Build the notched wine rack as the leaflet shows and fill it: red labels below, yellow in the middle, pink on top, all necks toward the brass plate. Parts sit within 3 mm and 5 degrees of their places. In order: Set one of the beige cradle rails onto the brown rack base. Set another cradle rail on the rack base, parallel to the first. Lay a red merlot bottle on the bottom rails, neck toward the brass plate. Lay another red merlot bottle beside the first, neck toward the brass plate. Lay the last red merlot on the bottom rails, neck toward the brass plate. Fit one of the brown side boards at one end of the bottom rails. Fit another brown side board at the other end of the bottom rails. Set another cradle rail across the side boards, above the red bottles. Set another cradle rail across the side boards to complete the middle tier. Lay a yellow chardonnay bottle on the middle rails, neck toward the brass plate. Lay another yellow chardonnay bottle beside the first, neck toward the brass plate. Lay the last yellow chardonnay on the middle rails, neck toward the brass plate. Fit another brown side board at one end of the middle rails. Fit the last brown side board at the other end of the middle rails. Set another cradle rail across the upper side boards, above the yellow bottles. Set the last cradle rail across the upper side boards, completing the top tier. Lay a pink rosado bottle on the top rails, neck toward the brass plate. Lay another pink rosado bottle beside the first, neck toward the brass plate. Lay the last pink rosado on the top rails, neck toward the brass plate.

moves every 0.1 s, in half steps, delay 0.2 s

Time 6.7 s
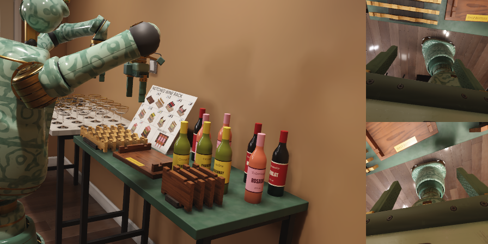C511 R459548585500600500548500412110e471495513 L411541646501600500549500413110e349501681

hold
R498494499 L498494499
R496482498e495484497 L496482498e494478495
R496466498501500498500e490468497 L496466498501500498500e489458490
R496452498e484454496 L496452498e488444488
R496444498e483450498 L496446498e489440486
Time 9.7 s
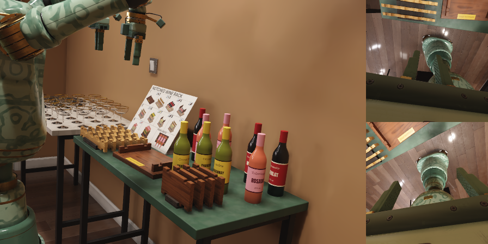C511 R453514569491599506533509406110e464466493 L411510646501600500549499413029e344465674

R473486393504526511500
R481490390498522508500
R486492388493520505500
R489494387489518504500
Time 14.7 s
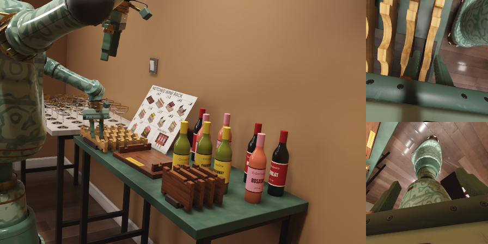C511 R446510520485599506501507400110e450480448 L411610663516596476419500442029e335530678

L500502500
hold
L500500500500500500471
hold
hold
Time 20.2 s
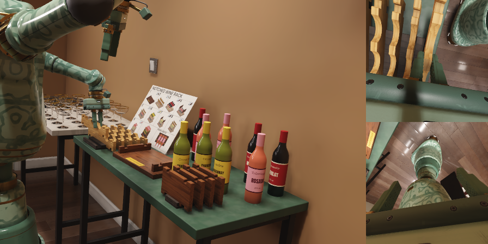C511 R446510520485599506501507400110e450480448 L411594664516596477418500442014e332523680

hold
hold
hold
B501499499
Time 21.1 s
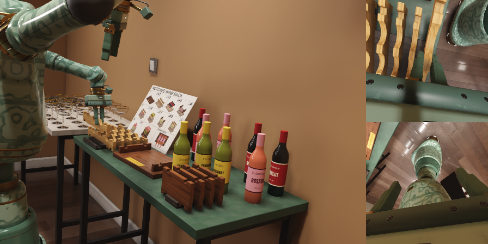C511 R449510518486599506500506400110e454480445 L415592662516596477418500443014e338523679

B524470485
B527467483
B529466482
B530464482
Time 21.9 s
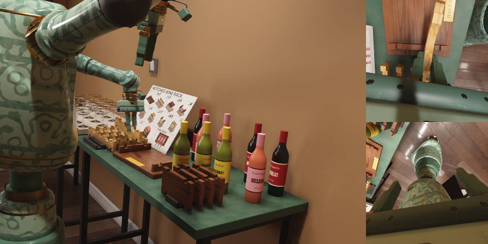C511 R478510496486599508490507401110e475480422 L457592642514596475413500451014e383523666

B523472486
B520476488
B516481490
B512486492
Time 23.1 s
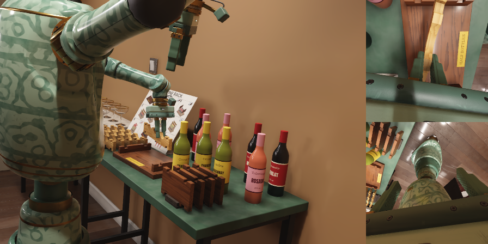C511 R495510479487599509484507401110e487480408 L485592626512596475410500457014e409523656

hold
hold
L504500497500498500500
L507502495500494500500
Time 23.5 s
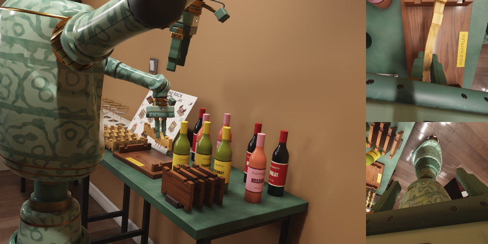C511 R495510479487599509484507401110e487480408 L485592626512596475410500457014e409523656

L515506492500488500500
L521510488501482498500
L528512485501478498500
L529512481501476498500
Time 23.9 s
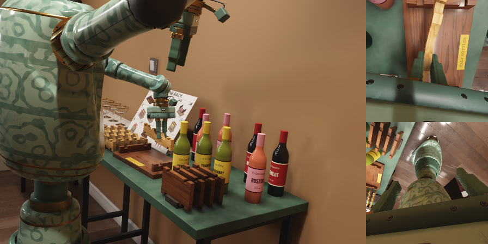C511 R495510479487599509484507401110e487480408 L487593625514596475413500451014e411524655

L527512482503480499500
L521512486503486499500
L512510490500492500500
L504508496500496500500
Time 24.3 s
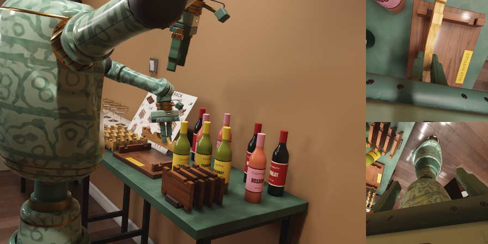C511 R495510479487599509484507401110e487480408 L493596622518596478421501439014e415527653

L501504498
hold
hold
hold
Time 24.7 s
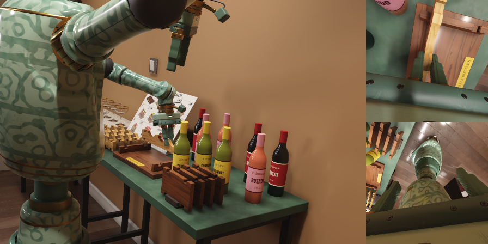C511 R495510479487599509484507401110e487480408 L494597621519596479423501436014e416528653

hold
hold
hold
L497498501
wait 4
L498504499504498502500
L498508499
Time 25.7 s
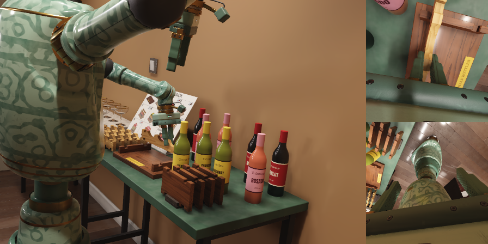C511 R495510479487599509484507401110e487480408 L494597621519596479423501436014e416528653

L498510499504498502500
L498510499504498502500
L498510499
L498510499
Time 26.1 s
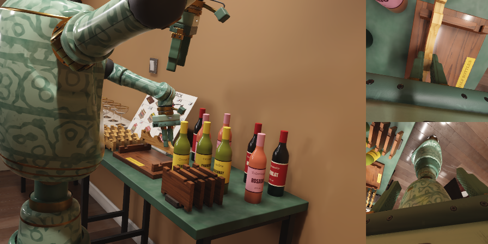C511 R495510479487599509484507401110e487480408 L493599621518597481424502435014e417529652

L498510499
L498510499
L500510500
L500510500
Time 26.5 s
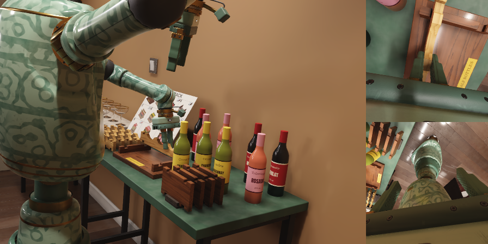C511 R495510479487599509484507401110e487480408 L493602620518597482424502435014e417530652

L498510499
L497510501
L497510501
L497510501
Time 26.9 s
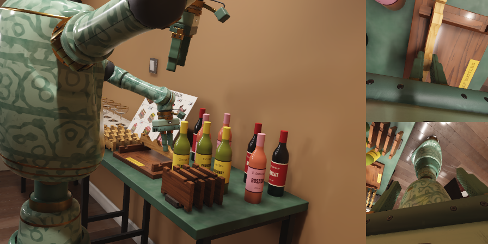C511 R495510479487599509484507401110e487480408 L493604620518597482424502435014e417531652

L497510501
L497508501
L497506501
hold
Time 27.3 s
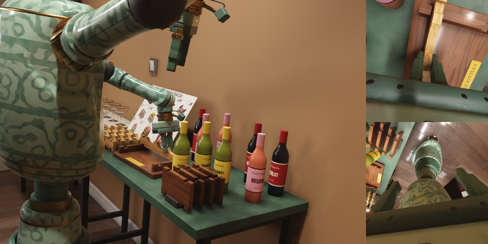C511 R495510479487599509484507402110e487480407 L493605620518597482424502435014e417531651

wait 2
L497510501
L496512503
L496514503
L496516503497500501500
hold
L496516503
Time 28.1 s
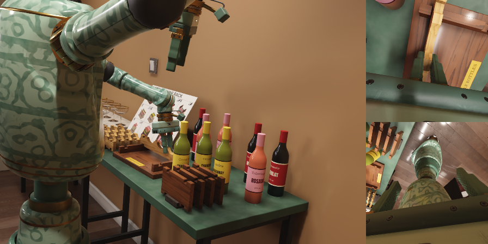C511 R495510479487599509484507402110e487480408 L494605620518597481424502435014e417531651

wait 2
L496518503
L496520504503502499500
L496522504
L496522504
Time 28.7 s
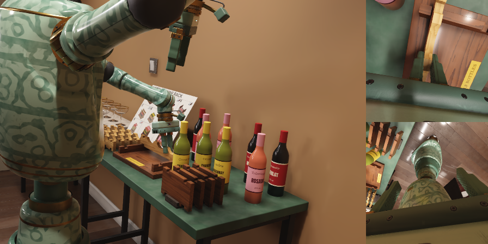C511 R495510479487599509484507402110e487480408 L494606620518596480424501435014e417532651

hold
L496518504
hold
hold
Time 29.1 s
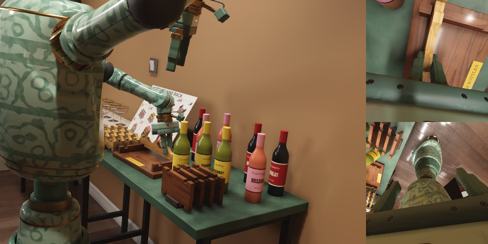C511 R495510479487599509484507402110e487480408 L494606620519596480424502435014e417532651

hold
hold
L496508500
L496510500
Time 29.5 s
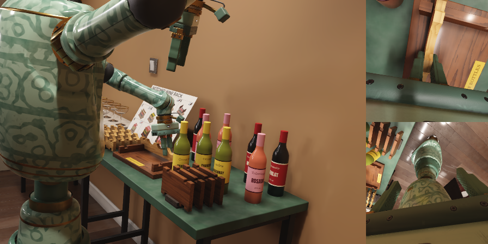C511 R495510479487599509484507401110e487480408 L493608621519596480423502436014e417532651

L496512500
L496514500499498502500
L495516502
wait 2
L499500502500500500500
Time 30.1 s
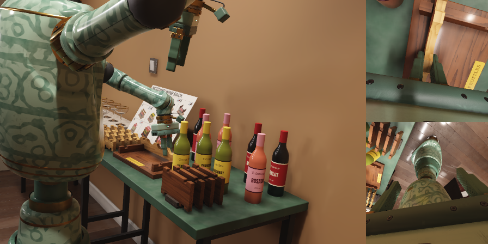C511 R495510479487599509484507402110e487480408 L493608621519596480424502435014e417532651

hold
hold
hold
L498498499
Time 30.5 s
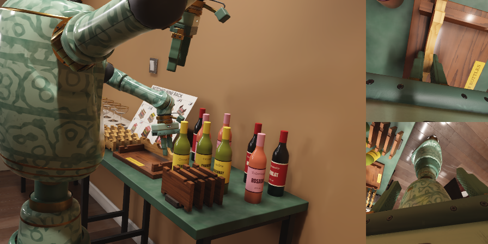C511 R495510479487599509484507401110e487480408 L494608621519596480424502436014e417532651

hold
hold
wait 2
L500500500500500500515
hold
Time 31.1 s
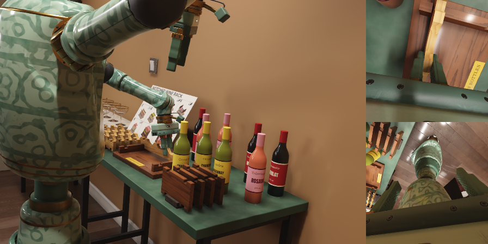C511 R495510479487599509484507401110e487480408 L493608621519596480424502435014e417532651

hold
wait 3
L497498501
L493496501499498502500
L488482505499500502500
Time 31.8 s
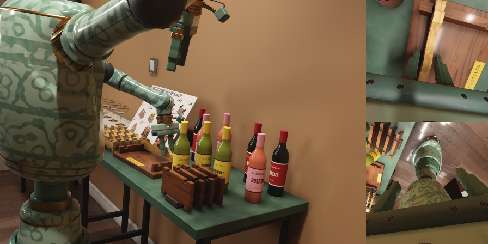C511 R495510479487599509484507401110e487480408 L494608621519596480424502436029e417532651

L482466513497502501500
L470456530492506498500
L453458541488508496500
L435470555486512497500
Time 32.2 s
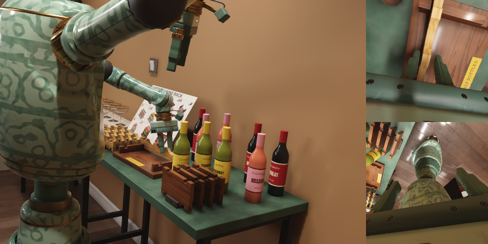C511 R495510479487599509484507401110e487480408 L491603623518596478423500436029e412528653

L422482562486512497500
L415490563487508498500
L411494563492504498500
L407500561
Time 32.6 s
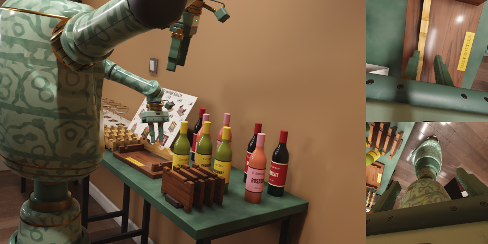C511 R495510479487599509484507401110e487480408 L477598634519593468418497442029e397520657

L405504558
L405506556500498500500
L405506558501496498500
L403506557503496499500
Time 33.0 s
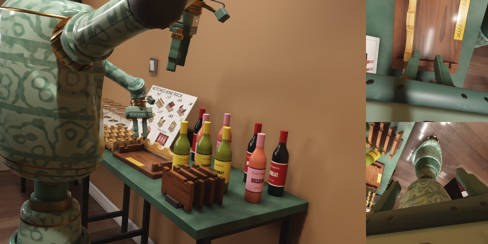C511 R495510479487599509484507401110e487480407 L458598647519592466418496443029e384509657

L404506555504498500500
L402508554507500504500
L404510553511500505500
L414510547511500505500
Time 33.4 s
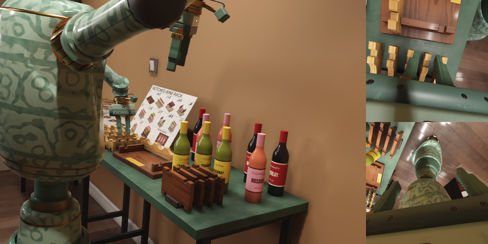C511 R495510479487599509484507401110e487480408 L438599659520593469419498441029e376499655

L428508538511500505500
L449506526507500504500
L470504516505500503500
L485502508
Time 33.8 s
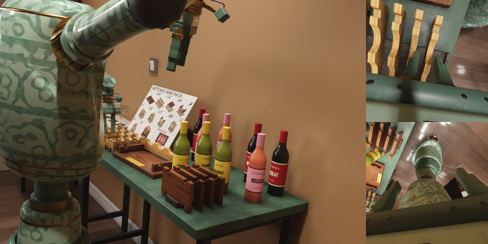C511 R495510479487599509484507401110e487480408 L422602668517595476419499441029e373494654

L495500502
hold
hold
hold
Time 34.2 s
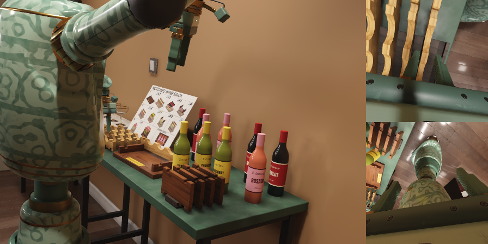C511 R495510479487599509484507401110e487480408 L419602669517596477420500441029e373494654

hold
L501500498
hold
L501500498
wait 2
L503508499500502500500
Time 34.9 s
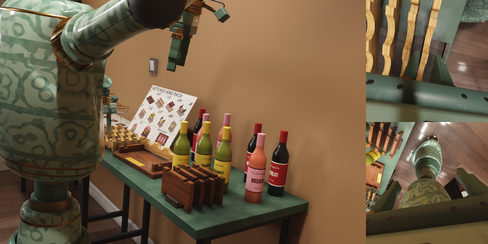C511 R495510479487599509484507401110e487480408 L419602669516596477420500441029e373494654

L504518500499502497500
L504534500499502497500
L504546502
L503544499500502500500
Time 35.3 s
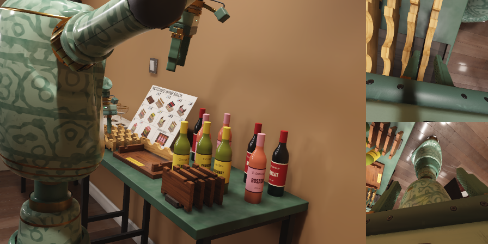C511 R495510479487599509484507401110e487480408 L420606669517596477419500442029e374497654

L500530500
hold
hold
L500500500
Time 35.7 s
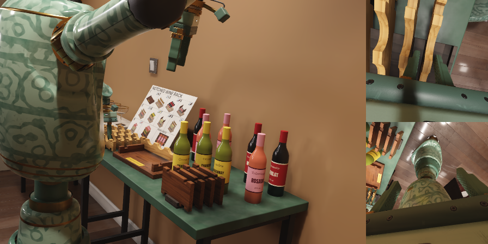C511 R495510479487599509484507401110e487480408 L420613669517596476418500442029e377502655

L500500500500500500471
hold
hold
hold
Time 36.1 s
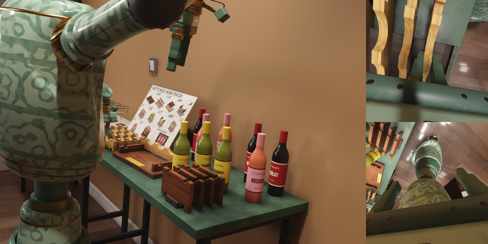C511 R495510479487599509484507401110e487480408 L420613669517596476418500442014e377502655

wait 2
L500488500
L500476500
L500454500
L500438500
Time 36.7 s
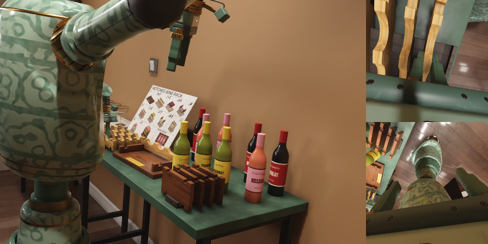C511 R495510479487599509484506401110e487480408 L420611669517596476418500442014e376500655

L498428499
L499430497e474456485
L500446500e479470488
L500466500
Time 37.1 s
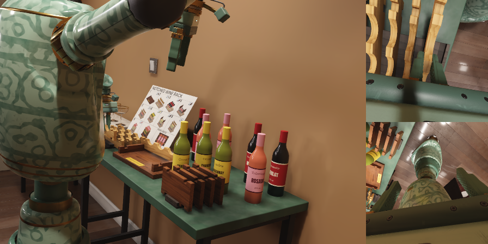C511 R495510479487599509484506401110e487480408 L420597669517596477418501442014e371491653

L500484500
hold
hold
L509500495
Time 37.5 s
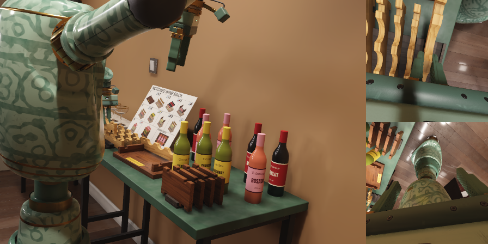C511 R495510479487599509484506401110e487479408 L420593669517596476418500442014e370489652

L520500487
L540502477498498504500
L559504467496498504500
L577506453496500504500
L586506444496502503500
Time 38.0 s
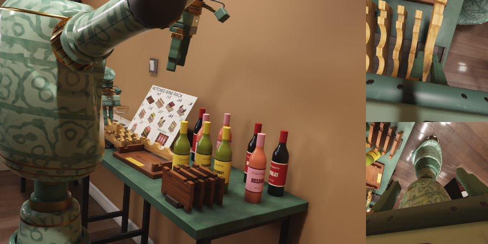C511 R495510479487599509484507401110e487480408 L426593666516596475419499442014e372492653

L587504433496500503500
L580502424495500502500
L571500415
L566498408
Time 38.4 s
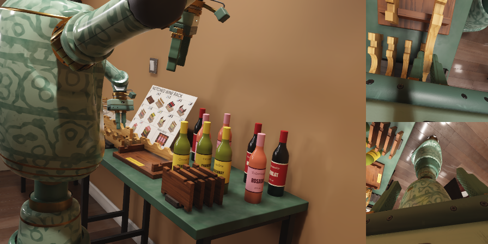C511 R495510479487599509484506401110e487479408 L443594654513595472418495442014e379501656

L561496403498498499500
L560496402
L560498402498498499500
L560500402501496498500
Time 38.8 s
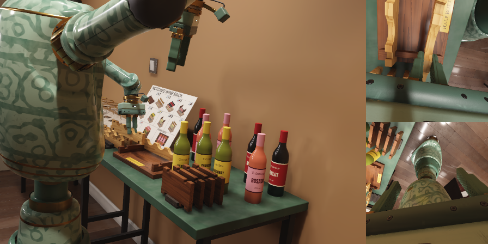C511 R495510479487599509484506401110e487479408 L456594634513595471419494442014e385511657

L557502408506494496500
L552506412509492495500e561556490
L543510427509492495500
L531512446509492495500
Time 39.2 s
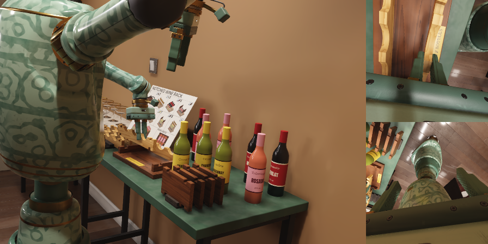C511 R495510479487599509484506401110e487479408 L468594615516595474420496440014e397524656

L518514469
L508512484503498499500
L501508494
hold
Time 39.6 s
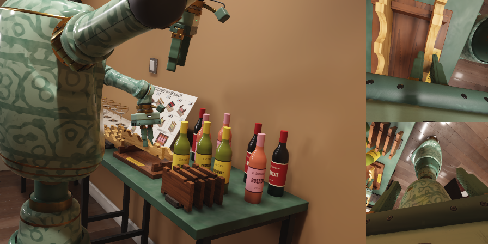C511 R495510479487599509484507401110e487479408 L474597605519596479423501436014e403530654

hold
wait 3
L499498502
L499498502502500501500
hold
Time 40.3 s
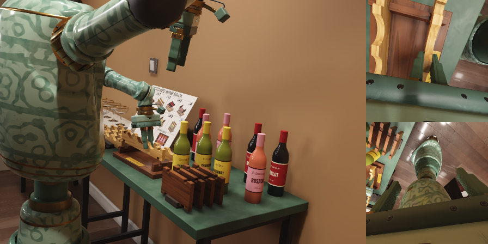C511 R495510479487599509484507401110e487480408 L474598605519596479423501436014e403531653

hold
hold
L498500499
L498504499
L498508499
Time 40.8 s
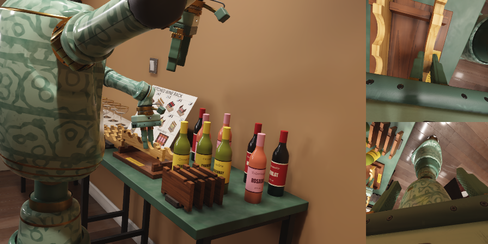C511 R495510479487599509484507401110e487480408 L474598605518596480423501436014e404531653

L498510499500498500500
L500510500
L500512500
L498512499
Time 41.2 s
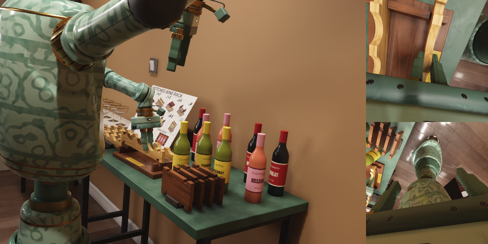C511 R495510479487599509484507401110e487480408 L474600605519596480424501435014e404532653

L498510499
L500508500
L500510500
L498510499
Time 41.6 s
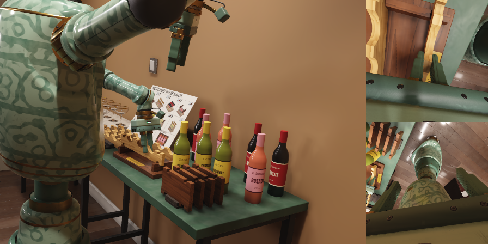C511 R495510479487599509484507401110e487480408 L474602605519596480424501435014e404533652

L498510499
L498512499
L497512501
L497510501
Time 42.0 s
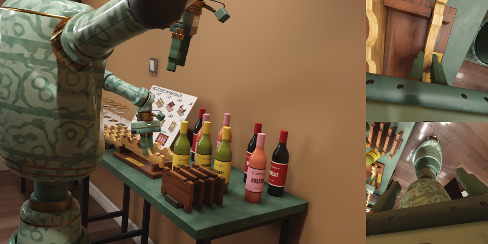C511 R495510479487599509484507401110e487480408 L474605604519596480424501435014e404534652

L497510501
L497510501
L497508501
hold
